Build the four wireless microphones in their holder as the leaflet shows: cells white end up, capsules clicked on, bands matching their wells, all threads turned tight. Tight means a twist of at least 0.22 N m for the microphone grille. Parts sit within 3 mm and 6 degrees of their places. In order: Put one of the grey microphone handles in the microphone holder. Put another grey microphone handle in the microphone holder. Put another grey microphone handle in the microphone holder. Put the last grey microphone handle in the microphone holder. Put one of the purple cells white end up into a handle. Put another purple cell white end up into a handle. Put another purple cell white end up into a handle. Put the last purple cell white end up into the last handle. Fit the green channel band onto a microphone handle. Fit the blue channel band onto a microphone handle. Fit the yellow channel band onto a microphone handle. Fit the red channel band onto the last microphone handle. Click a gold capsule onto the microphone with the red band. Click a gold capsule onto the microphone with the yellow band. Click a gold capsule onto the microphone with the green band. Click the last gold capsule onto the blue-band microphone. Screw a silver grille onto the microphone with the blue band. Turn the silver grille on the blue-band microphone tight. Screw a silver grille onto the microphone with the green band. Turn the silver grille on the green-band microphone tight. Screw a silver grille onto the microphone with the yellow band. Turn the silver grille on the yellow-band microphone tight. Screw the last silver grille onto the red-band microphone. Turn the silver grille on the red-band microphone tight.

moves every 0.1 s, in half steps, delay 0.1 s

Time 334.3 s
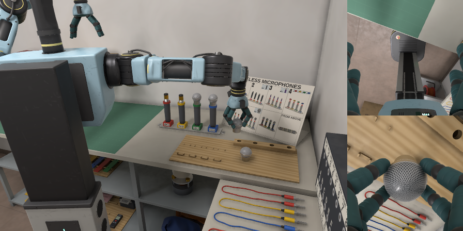C524 R560622503500600500597500526032t519476630i519524630m481525631r481476630e528546435 L396525559500600500600500498112t519566631i519434631m481434631r481566631e351493501

R421454600502462500500
R421454600502462502500
R421454598500462502500
R421456598500462500500
R421456598500462500500
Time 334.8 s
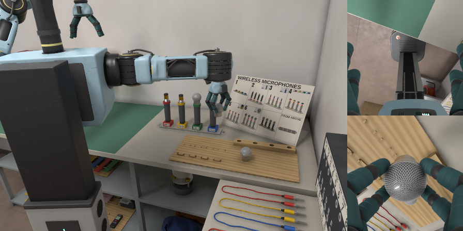C524 R542613526500600499585500553032t519476630i519524630m481524631r481476630e530546449 L396525559500600500600500498112t519566631i519434631m481434631r481566631e351493501

R421454598502462500500
R423454598502464502500
R423454598502464500500
R421454600500462500500e474486605 Le504502502
R421456600500462500500
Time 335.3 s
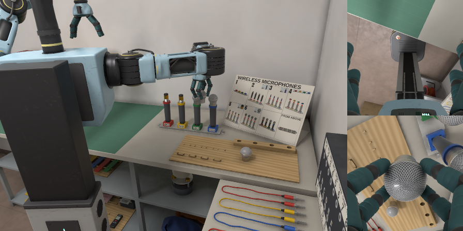C524 R525603549500600500566500575032t519476630i519524630m481524631r481476630e529546470 L396525559500600500600500498112t519566631i519434631m481434631r481566631e351493501

R421456600502462500500
R421460598502462500500
R423468596502462500500
R432490585502466500500
R443512570502472500500
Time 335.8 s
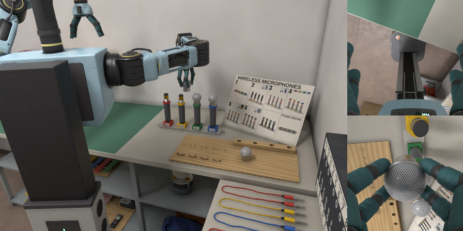C524 R508595571499600499541501591032t519476630i519524630m481524631r481476630e519543493 L396525559500600500600500498112t519566631i519434631m481434631r481566631e351493500

R462530544502482500500
R480536522502488500500
R493526507
hold
hold
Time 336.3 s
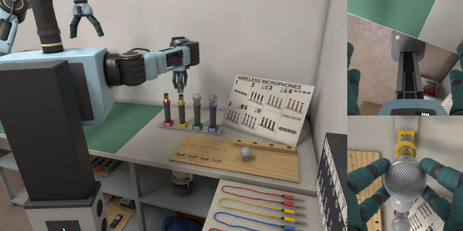C524 R502600580499600499530501595032t519476630i519524630m481524631r481476630e510544503 L396525559500600500600500498112t519566631i519434631m481434631r481566631e351493500

hold
hold
R498502496502502498500
R498506496
R498508496
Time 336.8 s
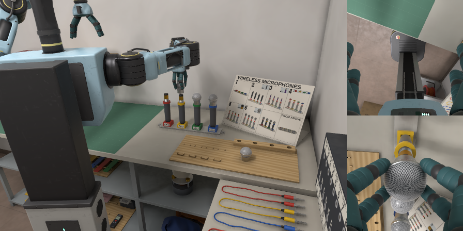C524 R502601580500600500530500595032t519476630i519524630m481524631r481476630e510545503 L396525559500600500600500498112t519566631i519434631m481434631r481566631e351493500

R498508496
R498508498
R498510498
R498510498
R498510496
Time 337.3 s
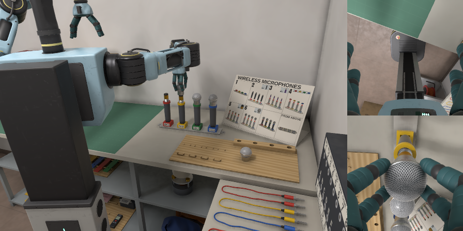C524 R502604580500600500531500595032t519476630i519524630m481524631r481476630e511545503 L396525559500600500600500498112t519566631i519434631m481434631r481566631e351493500

R497508494502500500500
R499508494504500502500
R499508494
R499508494504500502500
R499508494504500502500
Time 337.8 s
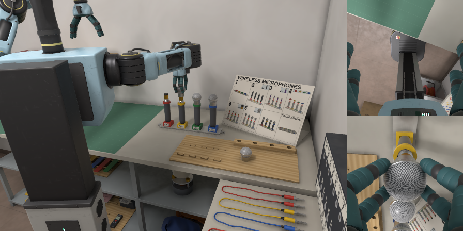C524 R502606579499600502531498595032t519476630i519524630m481524631r481476630e512546502 L396525559500600500600500498112t519566631i519434631m481434631r481566631e351493500

R499508494504500502500t499509498i501484496m501483495r501517495
R499508494504500502500
R499508492504500502500i501484496m501483495r501517495
R499508492504500502500i501484495m501483495r501517495
R499508492
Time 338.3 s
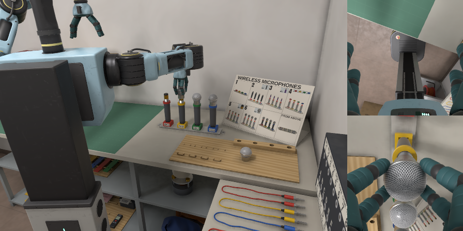C524 R502608579498600505531496595032t519476630i519524631m481524631r481476630e514547500 L396525559500600500600500498112t519566631i519434631m481434631r481566631e351493500

R499508494i501484495m501483495r501517495
R500508496i501484495m501483495r501517495
R498508498i501484495m501483495r501517495
R498508498i501484495m501483495r501517495
R496506500i501484495m501483495r501517495
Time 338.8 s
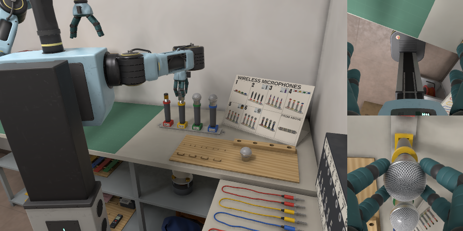C524 R503611578498600506531495595032t519476630i519524631m481524631r481476631e515548499 L396525559500600500600500498112t519566631i519434631m481434631r481566631e351493500

R496506502496500498500i501484495m501483495r501517495
R494506505494500497500i501484495m501483495r501517495
R492506505492500497500i501484495m501483495r501517495
R494506505494500497500i501484495m501483495r501517495
R496506500496500496500i501484495m501483495r501517495
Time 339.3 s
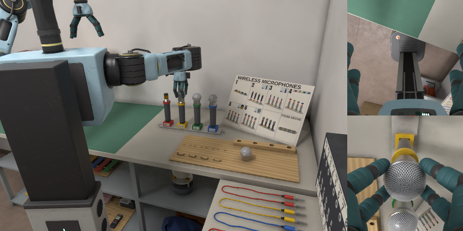C524 R502613579499600502531499595032t519476630i519524631m481524631r481476631e512549502 L396525559500600500600500498112t519566631i519434631m481434631r481566631e351493500

R496504498i501484495m501483495r501517495
R498502498i501484495m501483495r501517495
R498500498i501484495m501483495r501517495
Ri501484495m501483495r501517495
Ri501484495m501483495r501517495
Ri501484495m501483495r501517495
Ri501484495m501483495r501517495
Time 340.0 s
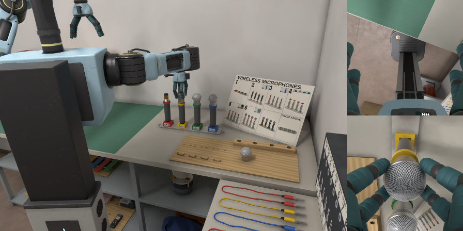C524 R502614580500600500531499595032t519476630i519524631m481524631r481476631e510549503 L396525559500600500600500498112t519566631i519434631m481434631r481566631e351493500

R498498496500506500500t500510497i501483494m501483494r501518494
R498498496500542500500i501483494m501482494r501518494
R498498496500584500500t500511497i501483494m501482494r501518494
R498498498500612500500i501483494m501482494r501519494
R498498498500622500500i502483494m501482494r501519494
R498498498500624500500i502483494m502482494r502519494e494496505
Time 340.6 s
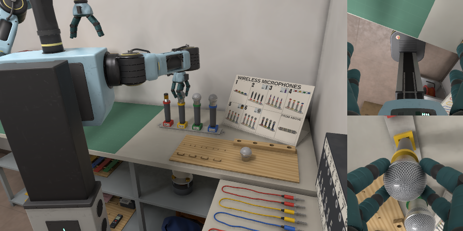C524 R502614580500600500566500575032t519476630i519524630m481524630r481476631e510550503 L396525559500600500600500498112t519566631i519434631m481434631r481566631e351493500

R498498496500624498500i502483494m502482494r502519494
R498498496500624498500i502483494m502482494r502519494
R498498496500624498500i502483494m502482494r502519494
R498498498502626500500i502483494m502482494r502519494
R498498498502626500500i502483494m502482494r502519494
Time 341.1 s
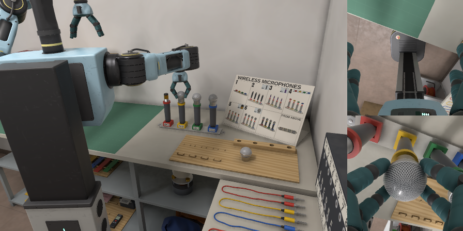C524 R502614580501600499599499488032t519476630i519524630m481524630r481476631e510549504 L396525559500600500600500498112t519566631i519434631m481434631r481566631e351493500

R498498496500624500500i502483494m502482494r502518494
R498498496500624500500i502483494m502482494r502518494
R496498498500624500500i502483494m502482494r502519494
R498498498500626500500i502483495m502482494r502519494
R498498498498626500500i502483495m502482494r502519494e493496507
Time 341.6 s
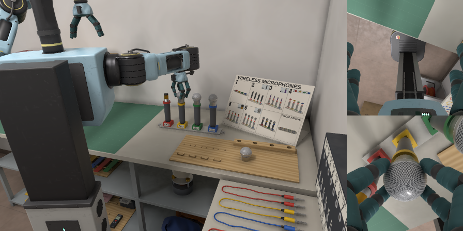C524 R502614580500600500547500412032t519476630i519524630m481524630r481476631e510550504 L396525559500600500600500498112t519566631i519434631m481434631r481566631e351493500

R498498496498624500500i502483495m502482494r502519494
R498498496500624500500t499510497i502483494m502482494r502519494
R498498496500624500500i502483494m502482494r502518494
R498498496498626500500i502483494m502482494r502518494
R498498496498626500500i502483495m502482494r502518494
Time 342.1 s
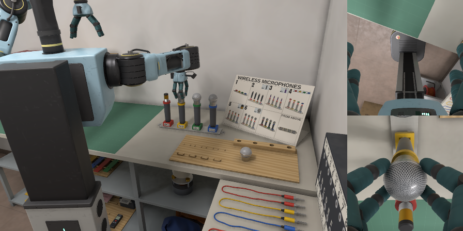C524 R502614580499600500453500412032t519476630i519524630m481524631r481476631e510549503 L396525559500600500600500498112t519566631i519434631m481434631r481566631e351493500

R496498498498626500500i502483495m502482494r502519494
R496498496500624500500i502483495m502482494r502518494
R498498496500624500500i502483495m502482494r502518494
R498498496500624500500i502483495m502482494r502518494
R498498498500626500500i502483495m502482494r502518494e496494502
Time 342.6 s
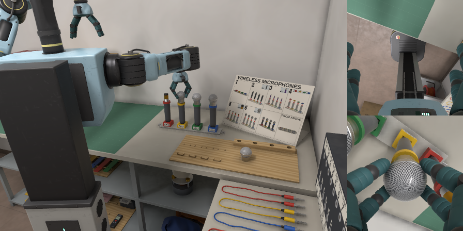C524 R502614580499600500401499489032t519476630i519524631m481524631r481476631e510549503 L396525559500600500600500498112t519566631i519434631m481434631r481566631e351493500

R498498498500626502500i502483495m502482494r502518494
R498498498500626502500i502483495m502482494r502518494
R498500496500618500500t499508498i502487496m502486496r502514496
R498498496500578500500t500503500i501495499m501495499r501505499
R498498496500526500500t500499500i500501500m500501500r500499500
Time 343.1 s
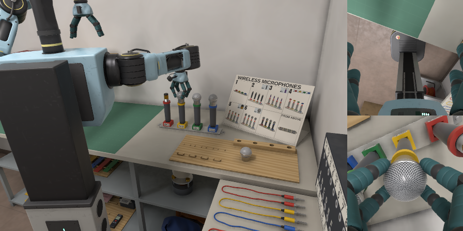C524 R502614580500600501434499575032t519476630i519524631m481524631r481476631e510549503 L396525559500600500600500498112t519566631i519434631m481434631r481566631e351493500

R498498498500462500500t500497500i500503500m500503500r500497500
R498500498500414500500t500495500i500505500m500504500r500495500
R498500498500386500500
R498498498500376500500t500498500
R498498496500374500500m500502500
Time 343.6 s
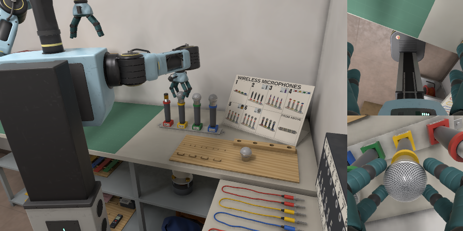C524 R502615580500600500416499554041t519471631i519529631m481528631r481471631e510549503 L396525559500600500600500498112t519566631i519434631m481434631r481566631e351493500

R498498496500374500500t500499500i500501500r500499500
R498498496500376500500i500501500m500502500r500499500
R498498498502376500500
R498498498502374500500t500499500i500501500r500499500
R498498498500374500500e493496507
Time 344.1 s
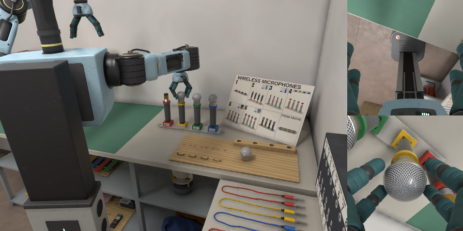C524 R502615580499600500408499462044t519470631i519530631m481530631r481470631e510550504 L396525559500600500600500498112t519566631i519434631m481434631r481566631e351493500

R498498496500374500500
R498496498500376500500
R498496498502376500500
R498498498502376500500
R498498496502374500500
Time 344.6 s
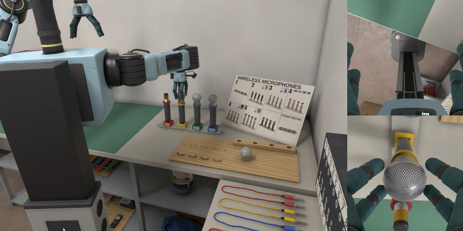C524 R502614580499600499480499402045t519469631i519531631m481531631r481470631e509549504 L396525559500600500600500498112t519566631i519434631m481434631r481566631e351493500

R498498496500374500500
R498498496500374500500
R498498498502374500500
R498498498502376500500
R498498498502376500500
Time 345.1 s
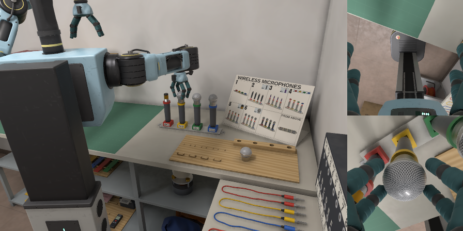C524 R502614580500600499570499429045t519469631i519531631m481531631r481470631e509550504 L396525559500600500600500498112t519566631i519434631m481434631r481566631e351493500

R498498496500376500500
R498498496500374500500e496494504
R498498496500374500500
R498498498502374500500
R498498498502376500500
